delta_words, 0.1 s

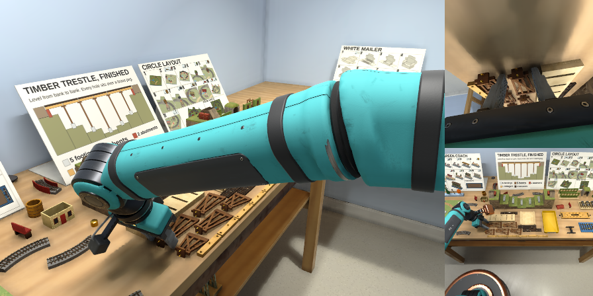R -126 428 558, 23 87 44, -89 0 46, 43. Base. Camera 445, 0 38 92, 100 1 0

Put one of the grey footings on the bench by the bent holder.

R left 1 up 12 B500500500
